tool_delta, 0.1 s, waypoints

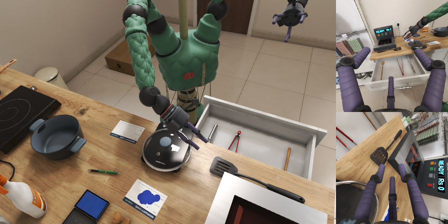R 60 658 434, 70 56 -45, 47 -83 -30, 37. L 455 488 857, -50 7 -86, -83 -30 46, 102. Camera 946, -7 75 66, 100 9 0

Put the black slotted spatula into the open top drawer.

R506517546498503498500 L500500500500500500500
